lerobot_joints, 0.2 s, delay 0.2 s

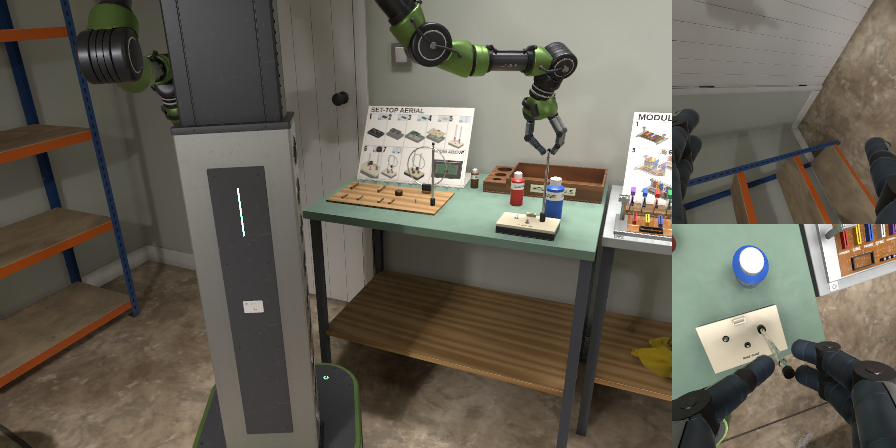R joints 84 31 55 21 -100 44, 163 -792 983, -9 -26 -96, -62 -74 26, 14, tips 0 -16 145, 12 15 147, -12 16 147. L joints 2 -50 137 1 -67 -2, 315 221 1081, 87 0 -50, -50 0 -87, 126, tips 0 75 145, 12 -74 147, -12 -74 147. Torso joints 836. Base. Camera -1258 -238 1367, 93 3 -37, 1 -100 -6
{"right_j1.pos": 84.0, "right_j2.pos": 31.4, "right_j3.pos": 54.8, "right_j4.pos": 21.4, "right_j5.pos": -100.2, "right_j6.pos": 44.3, "right_grip.pos": 11, "right_thumb_x.pos": 0.0, "right_thumb_y.pos": -16.1, "right_thumb_z.pos": 145.3, "right_index_x.pos": 11.5, "right_index_y.pos": 14.5, "right_index_z.pos": 146.6, "right_middle_x.pos": -11.5, "right_middle_y.pos": 15.7, "right_middle_z.pos": 146.6, "left_j1.pos": 1.6, "left_j2.pos": -49.9, "left_j3.pos": 137.1, "left_j4.pos": 0.7, "left_j5.pos": -67.2, "left_j6.pos": -1.8, "left_grip.pos": 100, "left_thumb_x.pos": 0.0, "left_thumb_y.pos": 75.1, "left_thumb_z.pos": 145.5, "left_index_x.pos": 11.5, "left_index_y.pos": -74.0, "left_index_z.pos": 146.6, "left_middle_x.pos": -11.5, "left_middle_y.pos": -74.0, "left_middle_z.pos": 146.6, "t1.pos": 836.2, "forward.pos": 0.0, "left.pos": 0.0, "turn_left.pos": 0.0}

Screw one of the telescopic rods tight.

{"right_j1.pos": 83.6, "right_j2.pos": 36.4, "right_j3.pos": 46.4, "right_j4.pos": -1.7, "right_j5.pos": -108.7, "right_j6.pos": -16.9, "right_grip.pos": 12, "right_thumb_x.pos": 0.0, "right_thumb_y.pos": -16.2, "right_thumb_z.pos": 145.3, "right_index_x.pos": 11.5, "right_index_y.pos": 15.5, "right_index_z.pos": 146.6, "right_middle_x.pos": -11.5, "right_middle_y.pos": 15.9, "right_middle_z.pos": 146.6, "left_j1.pos": 1.6, "left_j2.pos": -49.9, "left_j3.pos": 137.1, "left_j4.pos": 0.7, "left_j5.pos": -67.2, "left_j6.pos": -1.9, "left_grip.pos": 100, "left_thumb_x.pos": 0.0, "left_thumb_y.pos": 75.2, "left_thumb_z.pos": 145.4, "left_index_x.pos": 11.5, "left_index_y.pos": -74.1, "left_index_z.pos": 146.5, "left_middle_x.pos": -11.5, "left_middle_y.pos": -74.1, "left_middle_z.pos": 146.5, "t1.pos": 836.2, "forward.pos": -0.1, "left.pos": -0.1, "turn_left.pos": 0.0}
